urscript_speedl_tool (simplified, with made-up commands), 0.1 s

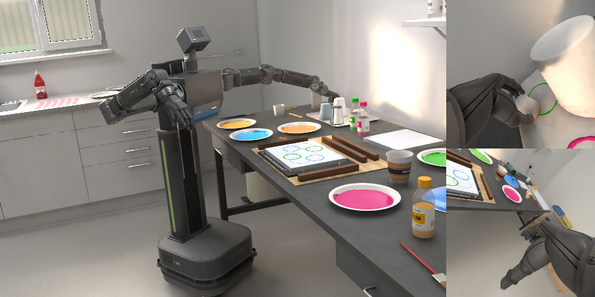R -187 392 1636, 0 100 0, 76 0 -65, 81, tips 13 -10 103, 18 89 104, 3 90 105, -11 90 102, -24 88 86. L 612 609 2640, 15 99 4, -95 16 -26, 40, tips 13 -12 105, 20 -66 106, 6 -64 105, -8 -33 56, -18 -33 50. Base. Camera 645, -3 29 96, 100 9 0

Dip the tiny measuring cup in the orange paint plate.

right: speedl(in_tool([0.000, 0.000, 0.000, 0.00, 0.00, 0.00]), a=5)
right: rq_move(0)
right: set_thumb([0.000, 0.000, 0.000])
right: set_index([0.000, 0.000, 0.000])
right: set_middle([0.000, 0.000, 0.000])
right: set_ring([0.000, 0.000, 0.000])
right: set_little([0.000, 0.000, 0.000])
left: speedl(in_tool([0.000, 0.000, 0.000, 0.00, 0.00, 0.00]), a=5)
left: rq_move(154)
left: set_thumb([0.000, -0.012, 0.000])
left: set_index([0.000, 0.015, 0.000])
left: set_middle([0.000, 0.016, 0.000])
left: set_ring([0.000, 0.000, 0.000])
left: set_little([0.000, 0.000, 0.000])
set_base([0.000, 0.000, 0.00])
